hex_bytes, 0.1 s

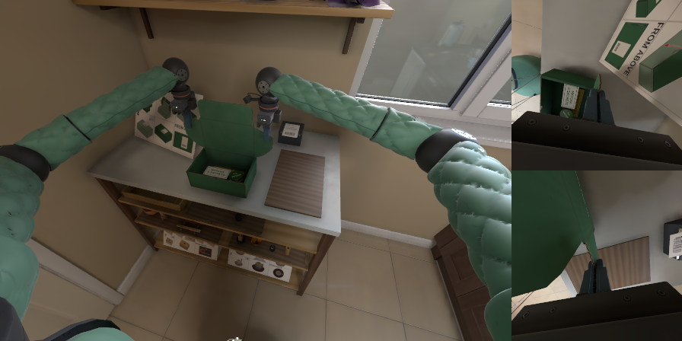R 44 464 651, 0 100 0, 32 0 95, 2. L -274 463 739, 0 100 1, 23 -1 97, 2. Base. Camera 670, 0 70 71, 100 0 0

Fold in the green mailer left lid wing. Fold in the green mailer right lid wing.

7FF7CA7FF7FE8008F5FF57FE7CD7FE7FE80170CFFF800800800
